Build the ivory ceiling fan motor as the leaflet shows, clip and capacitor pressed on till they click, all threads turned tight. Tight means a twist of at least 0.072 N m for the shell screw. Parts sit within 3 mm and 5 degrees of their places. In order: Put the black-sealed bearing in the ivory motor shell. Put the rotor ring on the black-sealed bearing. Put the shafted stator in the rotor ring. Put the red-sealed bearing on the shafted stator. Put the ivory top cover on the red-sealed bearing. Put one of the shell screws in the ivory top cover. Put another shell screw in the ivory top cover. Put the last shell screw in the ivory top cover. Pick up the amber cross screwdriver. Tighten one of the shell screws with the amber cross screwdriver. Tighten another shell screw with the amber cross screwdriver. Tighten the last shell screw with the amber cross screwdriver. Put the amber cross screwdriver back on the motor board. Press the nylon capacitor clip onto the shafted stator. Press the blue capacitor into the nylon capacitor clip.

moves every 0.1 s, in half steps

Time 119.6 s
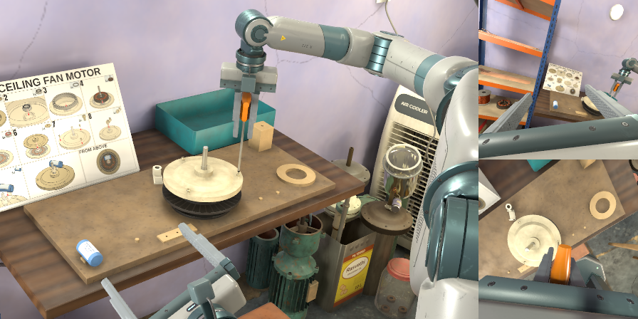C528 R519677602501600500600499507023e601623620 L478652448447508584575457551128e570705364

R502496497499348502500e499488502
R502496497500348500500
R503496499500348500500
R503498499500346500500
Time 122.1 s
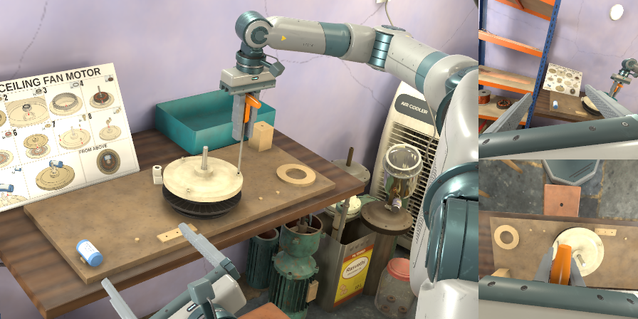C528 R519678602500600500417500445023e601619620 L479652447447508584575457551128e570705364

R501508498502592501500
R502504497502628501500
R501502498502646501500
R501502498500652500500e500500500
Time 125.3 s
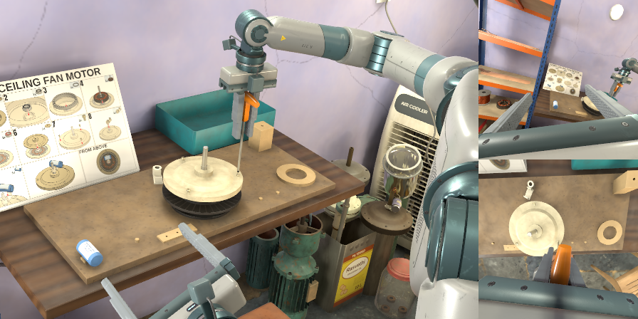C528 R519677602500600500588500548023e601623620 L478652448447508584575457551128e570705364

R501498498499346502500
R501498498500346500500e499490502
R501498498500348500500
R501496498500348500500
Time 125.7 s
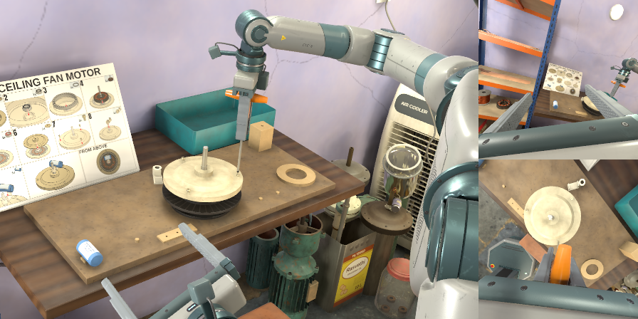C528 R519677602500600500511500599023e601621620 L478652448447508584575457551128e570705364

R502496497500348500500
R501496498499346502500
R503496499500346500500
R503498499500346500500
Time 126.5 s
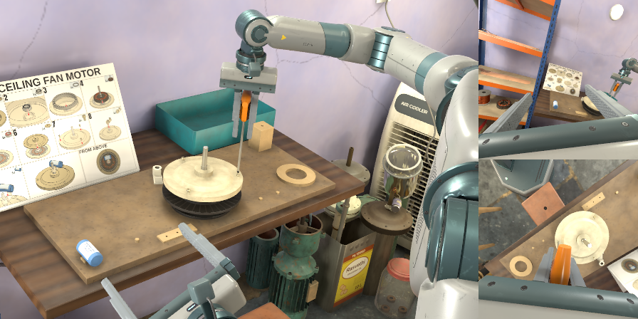C528 R519677602500600500400500508023e601620620 L478652447447508584575457551128e570705364

R502496497500354500500
R501498498500394500500
hold
hold
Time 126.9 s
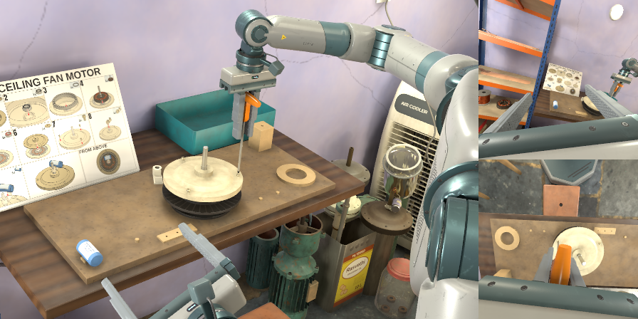C528 R519677602500600500416500446023e601619620 L479652447447508584575457551128e570705364

hold
R501496498500498500500
hold
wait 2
R502506497
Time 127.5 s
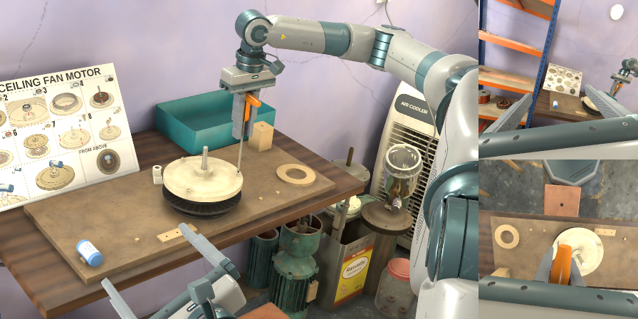C528 R519677602500600500418500443023e601619620 L478652447447508584575457551128e570705364

R503514495502506501500
R503514495502544501500
R502508497502586501500
R501504498500620500500
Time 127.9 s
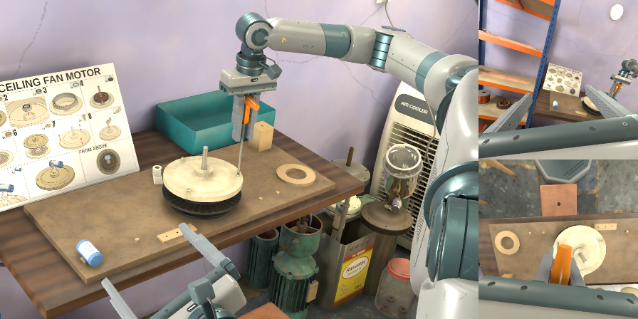C528 R519679602500600500412500453023e602620620 L479652447447508584575457551128e570705364

R501504498500636500500
R501504498499642502500
R501504498499644502500
R501502498499646502500e500502500
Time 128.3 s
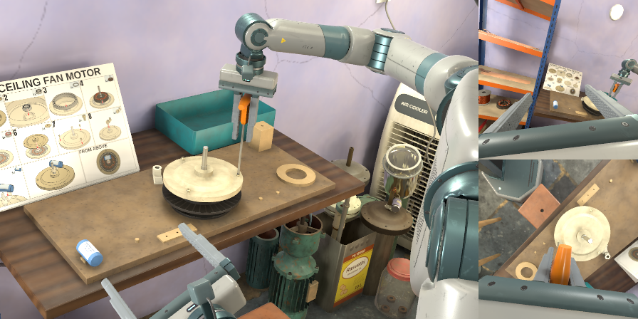C528 R519679602500600500406500534023e601621620 L478652447447508584575457551128e570705364

R499502497500646500500
R499502497500644500500
R499502497502644501500
R499502497502644501500
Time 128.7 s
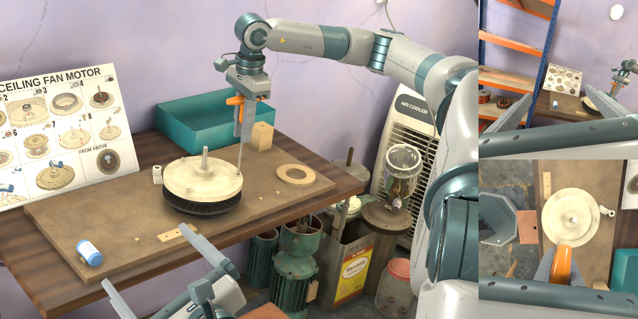C528 R519679602501600500460501592023e601622620 L478652447447508584575457551128e570705364

R501502498501644503500
R501502498501644503500
R501502498501644503500
R499502497502646501500
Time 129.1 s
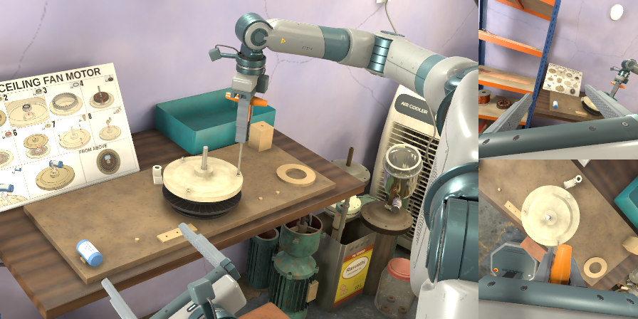C528 R519679602500600500538500593023e601623620 L479652447447508584575457551128e570705364

R499502497502642501500e498502499
R499502497502630501500
R501502498502614501500
R500502500501602503500
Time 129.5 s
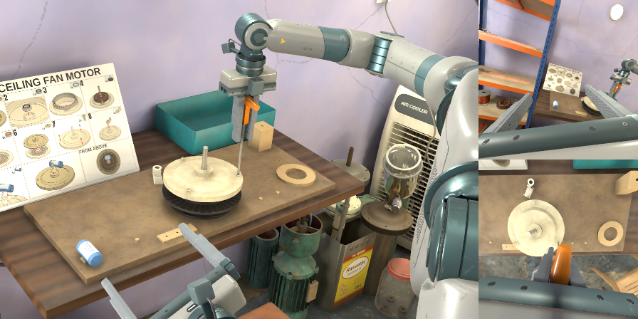C528 R519679602501600500587499550023e601623620 L479652447447508584575457551128e570705364

R500502500502592501500
R500502500500568500500
hold
hold
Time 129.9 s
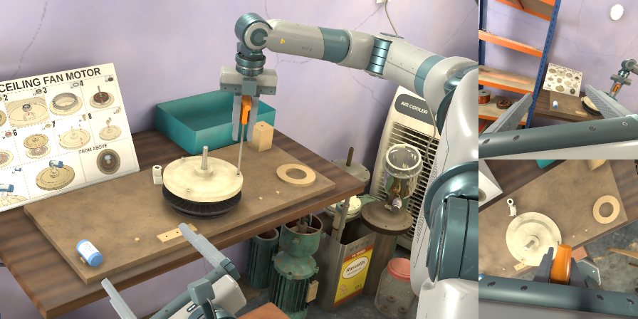C528 R519679602501600500600499504023e601624619 L479652447447508584575457551128e570705364

R501502498
hold
hold
R501492498502496501500
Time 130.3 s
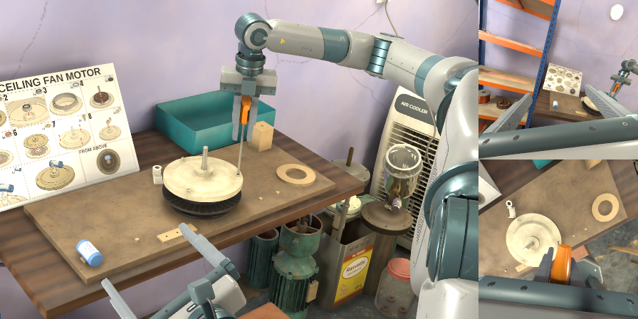C528 R519679602501600500600499502023e601624619 L479652447447508584575457551128e570705364

R501480498502484501500
R501470498501446503500
R499460497499406502500
R500462493500374500500
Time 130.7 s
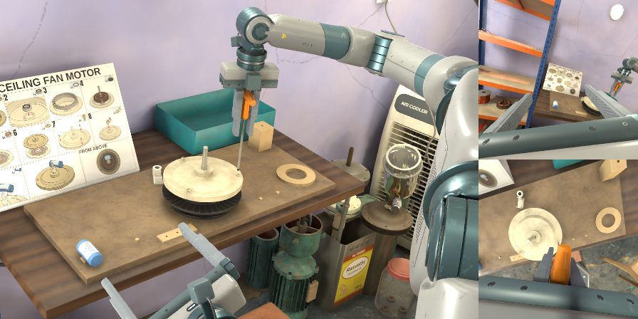C528 R519675602500600500594500534023e601623620 L479652448447508584575457551128e570705364

R494466491500360500500
R483470482500356500500
R472476473500356500500
R462480466500356500500e450494490
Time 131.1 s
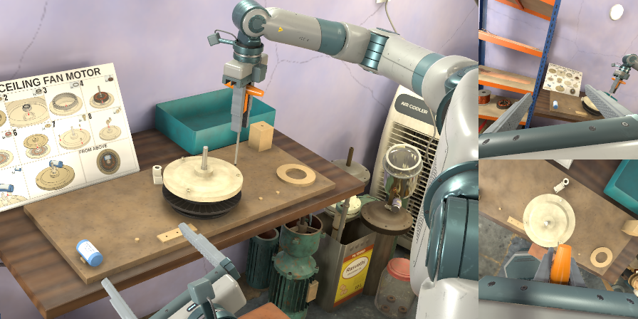C528 R516671599500600500541500591023e597621619 L478652448447508584575457551128e570705364

R458482461500356500500e448492489
R457488460500356500500
R453490458500354500500
R453496458500354500500
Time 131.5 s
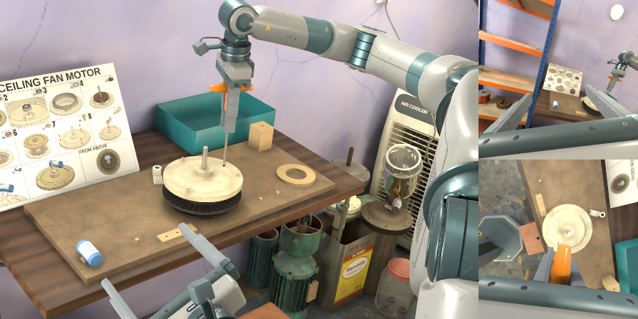C528 R508669593500600500462500593023e589620617 L478652447447508584575457551128e570705364

R452496457499354502500
R453498458499356502500
R453496458499356502500
R455498459502356501500
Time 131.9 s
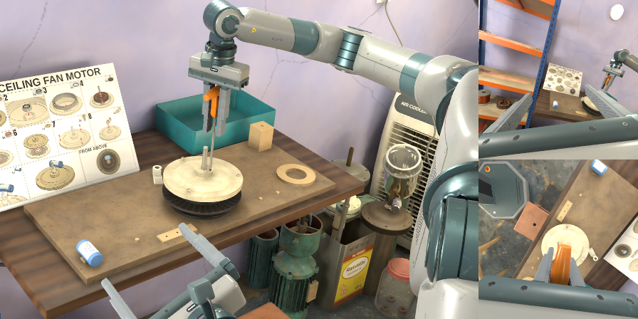C528 R500669587500600500407500537023e580621614 L478652447447508584575457551128e570705364

R457496460502354501500
R457498462502354501500
R461496464500354500500
R468498471500356500500
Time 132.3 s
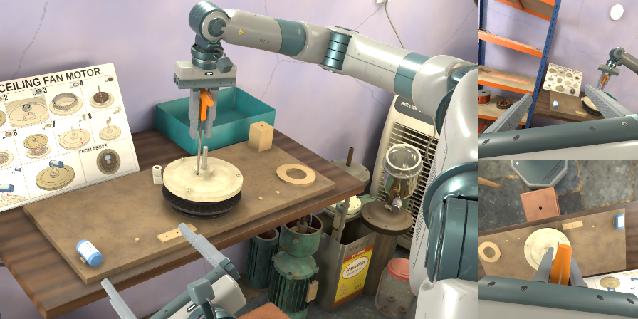C528 R494669582500600500406500467023e572620611 L478652447447508584575457551128e570705364

R477498477500356500500
R481498481500354500500
R485496486500362500500
R490496489500400500500
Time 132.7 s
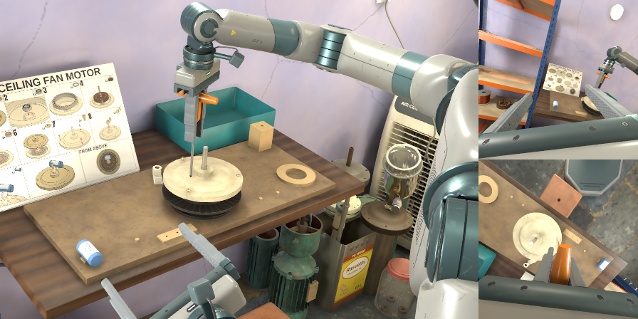C528 R490669578500600500467500406023e567619609 L478652447447508584575457551128e570705364

R497498493500444500500
hold
hold
hold
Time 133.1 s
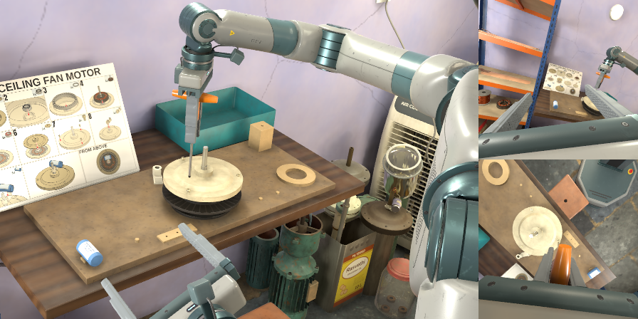C528 R489669578500600500482500402023e567618609 L478652447447508584575457551128e570705364

hold
R503518499500484500500
R503536499500472500500
R503544499500472500500
R503538499
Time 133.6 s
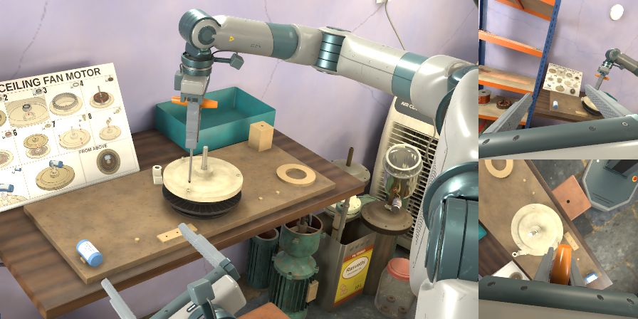C528 R490674578501600500493500400023e567620609 L478652447447508584575457551128e570705364

R500528500
R501522498499506502500
R501514498500546500500
R502506497500592500500
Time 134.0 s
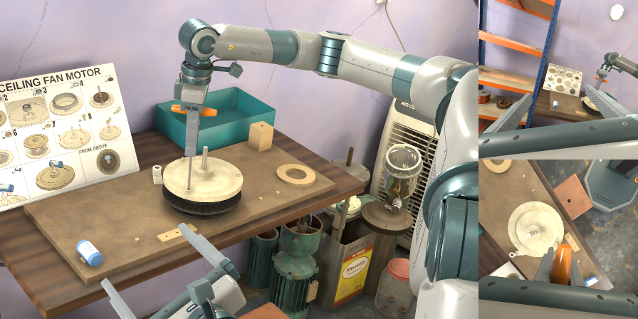C528 R489678578500600500490500401023e568622609 L478652447447508584575457551128e570705364

R502502497500628500500
R502502497500644500500
R501502498500648500500
R501502498500650500500
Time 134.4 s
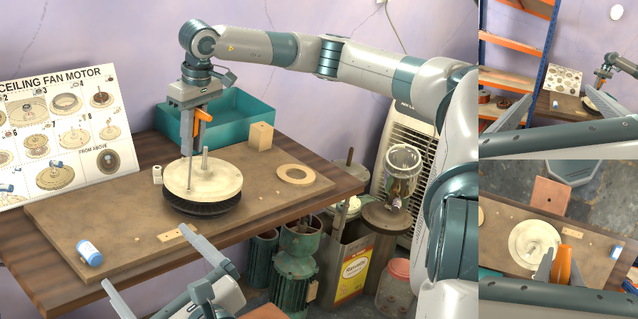C528 R489678578500600500425500433023e568624608 L479652447447508584575457551128e570705364

R501502498499652502500
R501502498499652502500
R501502498499652502500
R499502497499650502500
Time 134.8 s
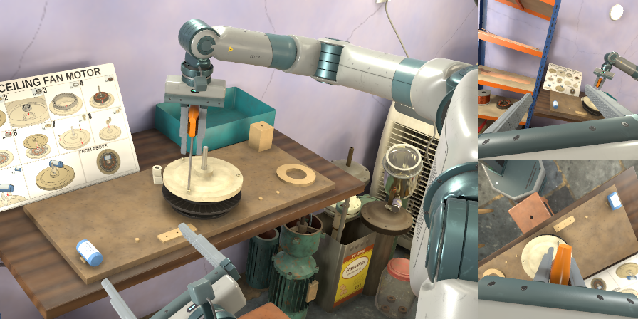C528 R489678578500600500401500511023e567626608 L479652447447508584575457551128e570705364

R499502497500652500500
R499502497500652500500
R501502498499652502500
R501502498501650503500
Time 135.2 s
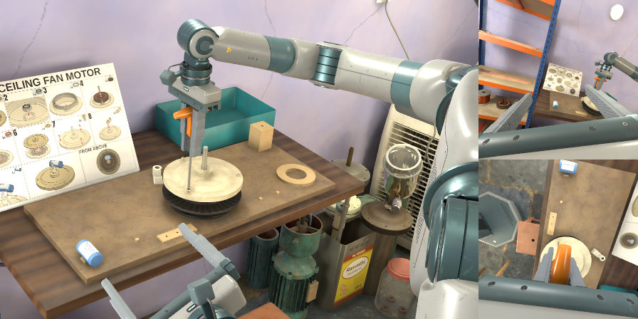C528 R489678578501600500442500582023e567629607 L478652447447508584575457551128e570705364

R501502498501650503500
R500502500501650503500
R500502500499652502500
R500502500499652502500
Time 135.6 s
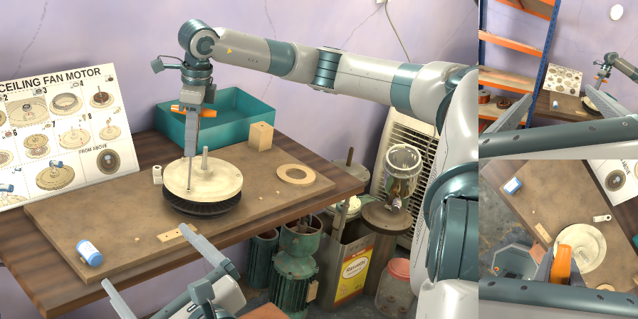C528 R489678578500600500522500598023e567631606 L479652447447508584575457551128e570705364

R500502500499652502500
R500502500502652501500
R500502500502652501500
R501502498502652501500
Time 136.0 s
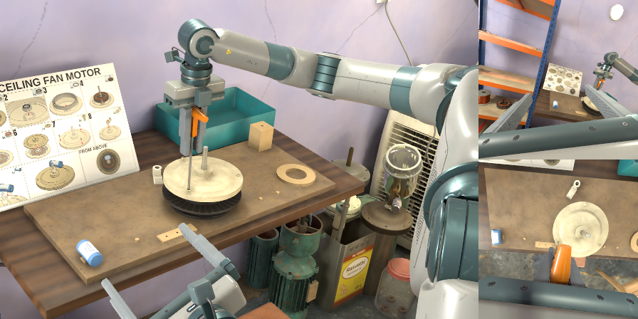C528 R489678578501600500587500548023e566635605 L479652447447508584575457551128e570705364

R503502499502652501500
R503502499501650503500
R503502499501650503500
R503500499500644500500
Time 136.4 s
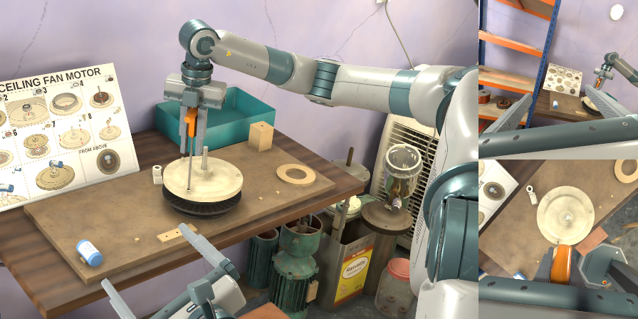C528 R489678578500600500595500467023e566638603 L478652447447508584575457551128e570705364

R502492501500606500500e494508494
R500484500500552500500e497482505
R501482498500476500500e503432525
R501484498502414501500e509390538
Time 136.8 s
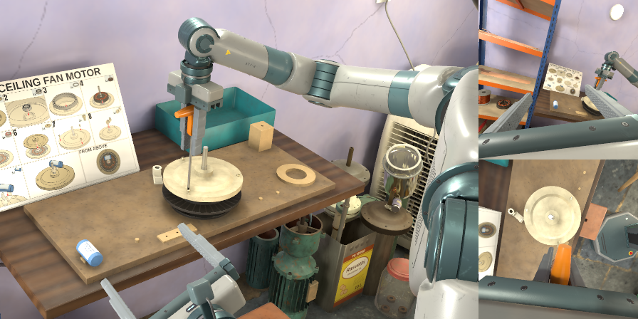C528 R489677578500600500575500434023e565637604 L478652447447508584575457551128e570705364

R503492499500372500500e512384538
R503496499497356501500e511418525
R502496501497350501500
R502496501497348501500
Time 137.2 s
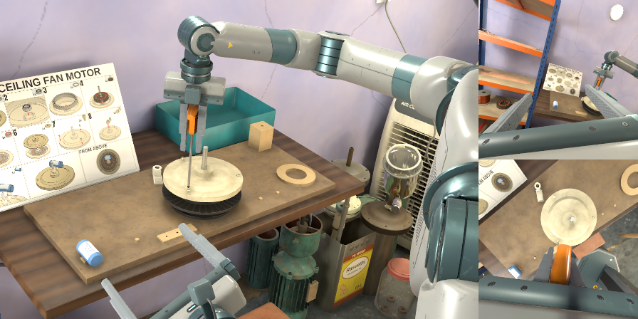C528 R489676578500600500600500502023e567622609 L478652447447508584575457551128e570705364

R501496498500348500500
R502498497500348500500
R502496497500348500500
R501498498500346500500
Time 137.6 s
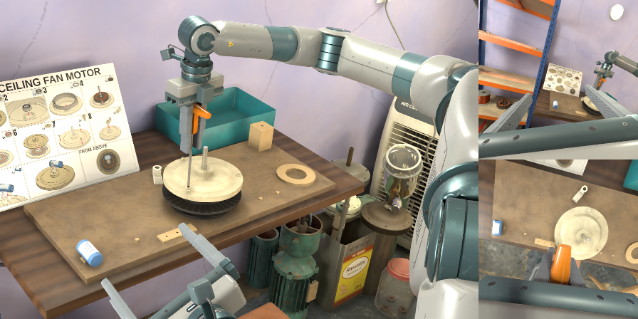C528 R489676578500600500564500576023e567620609 L478652447447508584575457551128e570705364

R501498498500346500500
R501498498500348500500
R502498497499348502500
R504496498500348500500
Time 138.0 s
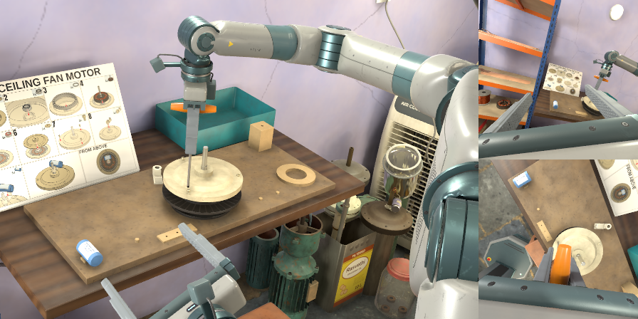C528 R489676578500600500484500599023e568619609 L478652447447508584575457551128e570705364

R504496498500346500500
R503496499500346500500e497486501
R501498498498346499500
R503498499498348499500
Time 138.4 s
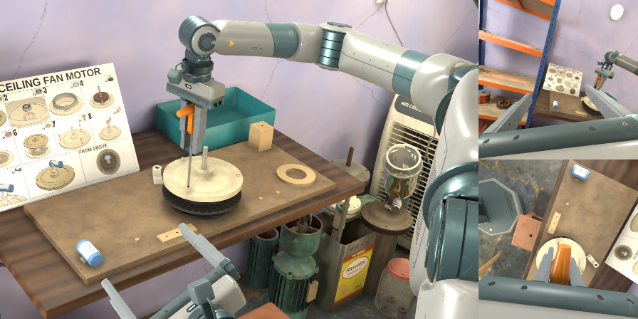C528 R489676578500600500415500553023e568617610 L478652447447508584575457551128e570705364

R504498498500348500500
R503496499500348500500
R503496499500346500500
R503496499500354500500
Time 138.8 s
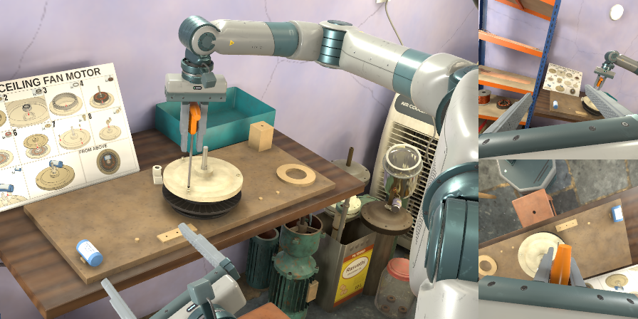C528 R489676578500600500404500470023e568616610 L478652447447508584575457551128e570705364

R503498499500394500500
hold
hold
hold
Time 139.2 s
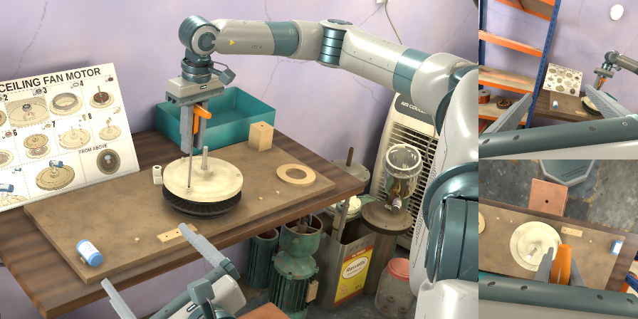C528 R490676578500600500427500431023e568616610 L478652447447508584575457551128e570705364

R501498498500498500500
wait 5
R503498499
hold
hold
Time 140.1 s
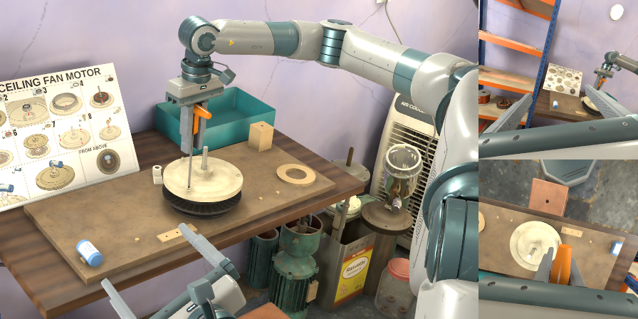C528 R490676578500600500428500431023e568616610 L478652447447508584575457551128e570705364

R503508499
R503516499500506500500
R503516499500546500500
R501508498502592501500
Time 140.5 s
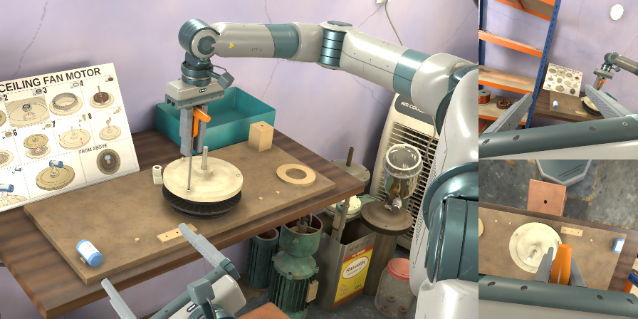C528 R490678578500600500420500440023e568617610 L478652447447508584575457551128e570705364

R501504498502630501500e495504497
R501504498500646500500
R501504498500652500500
R501504498500654500500
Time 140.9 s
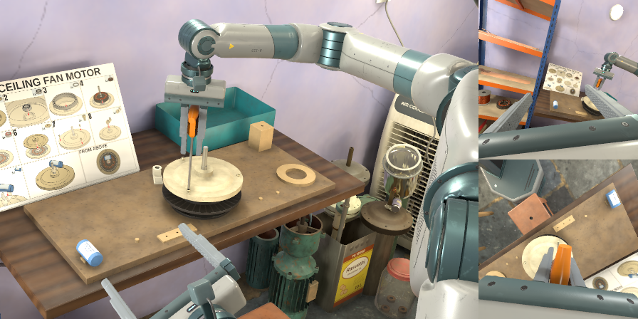C528 R490678578500600500400500504023e568617610 L479652447447508584575457551128e570705364

R501504498500654500500
R500504500500654500500
R502504501500654500500
R502504501500654500500
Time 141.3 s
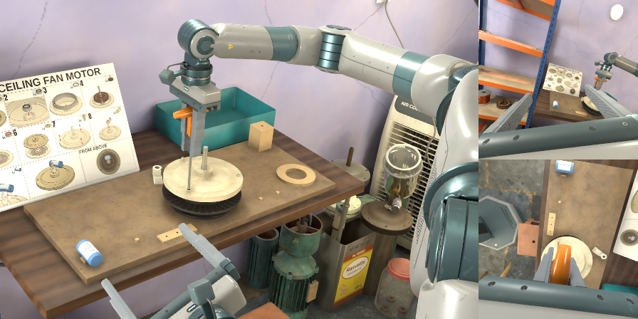C528 R489678578501600500446501584023e568619609 L479652447447508584575457551128e570705364

R502504501502654501500
R502504501502654501500e501510498
R502504501502654501500
R502504501502654501500
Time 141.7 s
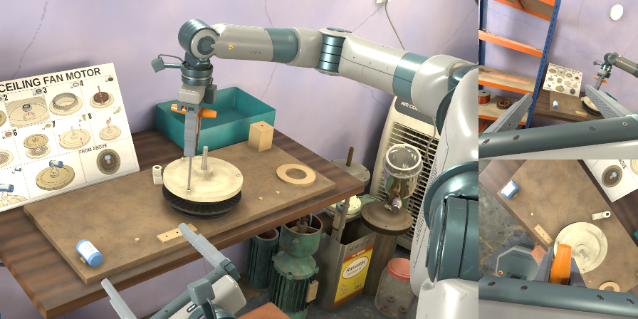C528 R489678578500600500528500596023e568621609 L479652447447508584575457551128e570705364

R502504501502654501500
R502504501502654501500
R502504501502654501500
R502504501502654501500e499512497
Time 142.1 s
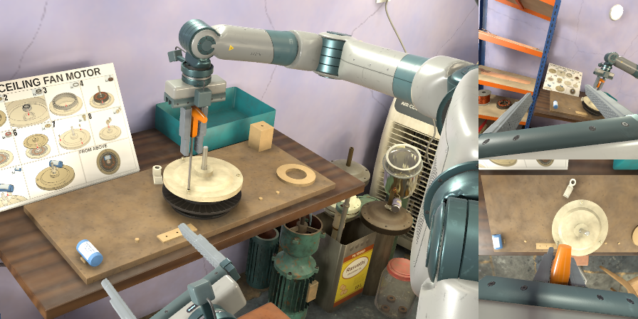C528 R490678578500600500591500541023e568623609 L478652447447508584575457551128e570705364

R502504501500654500500
R502504501500654500500
R503504499501654498500
R503502499503648499500
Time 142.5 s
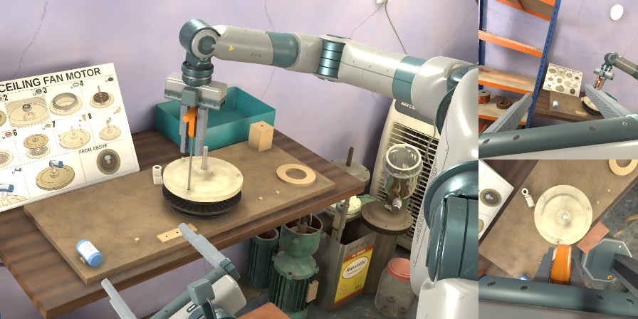C528 R490678578500600499591500458023e568624608 L479652447447508584575457551128e570705364

R503494499503608499500
R503486499502554501500
R502484501500476500500
R502484501500414500500
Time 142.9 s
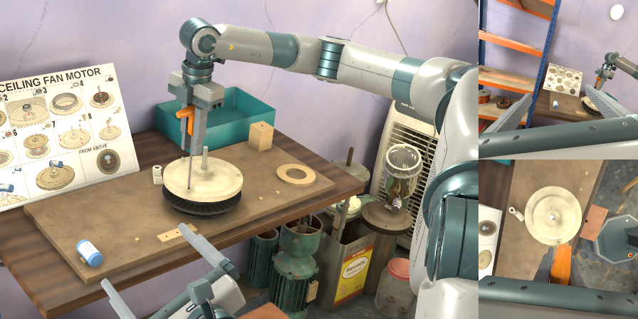C528 R490677578500600500579500438023e568625608 L478652447447508584575457551128e570705364

R501490498500372500500e496480502
R501494498500356500500
R501498498502350501500
R501498498500348500500
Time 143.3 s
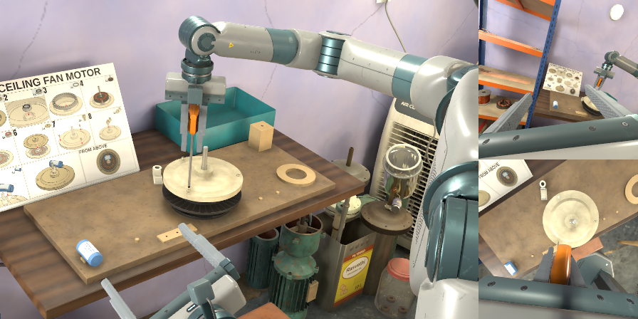C528 R490677578500600500599500512023e568622609 L478652447447508584575457551128e570705364

R501498498500348500500
R501496498500348500500
R501498498499348502500
R500498496499348502500
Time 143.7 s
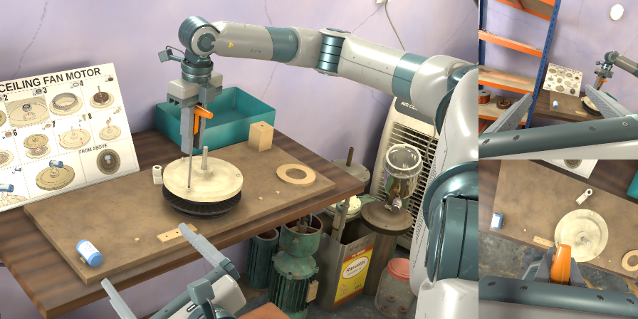C528 R489677578500600500556500583023e568621609 L478652447447508584575457551128e570705364

R502496497499346502500
R502496497500346500500
R503496499500346500500
R501498498500348500500
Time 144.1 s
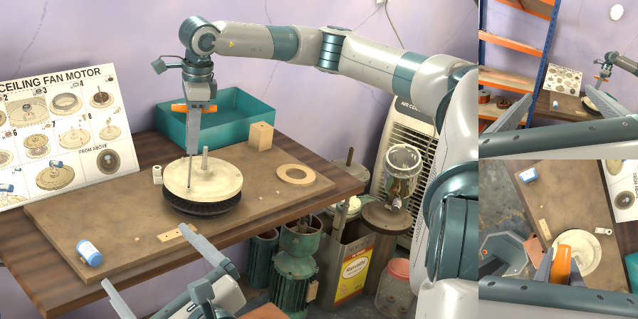C528 R489676578500600500474500596023e568620609 L478652447447508584575457551128e570705364

R501498498500348500500
R502498497500348500500
R504498498500346500500e497486501
R504498498500346500500
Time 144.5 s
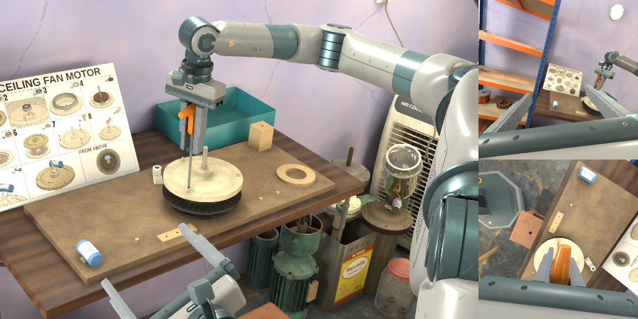C528 R489677578500600500415500553023e568618609 L478652447447508584575457551128e570705364

R503496499500346500500
R503496499500348500500
R503498499500348500500
R503498499500356500500
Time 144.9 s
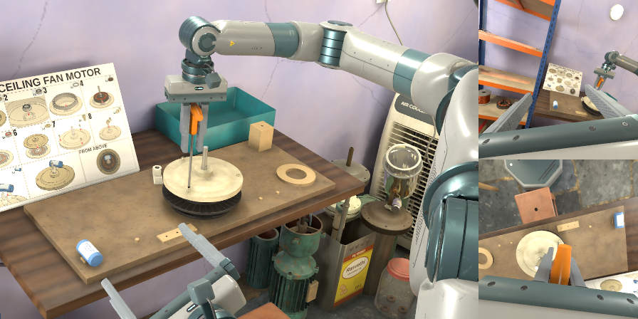C528 R490677578500600500408500461023e568617610 L478652447447508584575457551128e570705364

R503498499500394500500
R503496499500440500500
hold
hold
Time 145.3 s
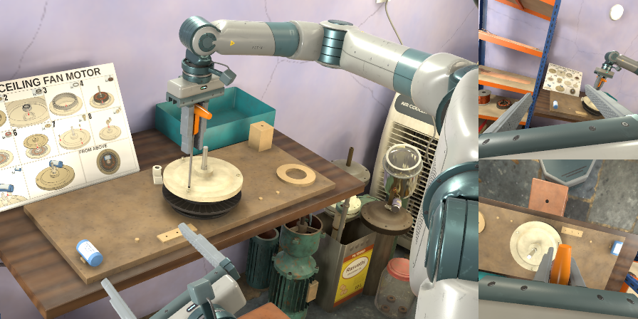C528 R490677578500600500428500431023e568616610 L478652447447508584575457551128e570705364

hold
hold
R500508496
R500516496500508500500
R500516496500546500500
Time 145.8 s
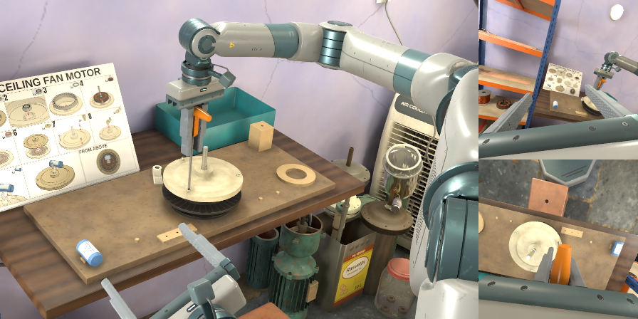C528 R490678578500600500428500431023e568617610 L478652447447508584575457551128e570705364

R501508498500592500500
R501504498500628500500
R501504498500646500500
R501504498500652500500e495506497
